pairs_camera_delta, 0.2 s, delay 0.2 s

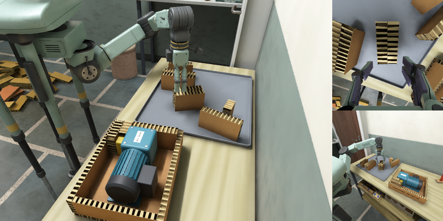R 48 -111 872, 1 78 63, 13 62 -77, 74. Base. Camera 1490, 0 -78 -63

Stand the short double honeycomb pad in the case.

position x=+0 y=+1 z=+0 rotation rx=+0.0 ry=-0.3 rz=+0.1
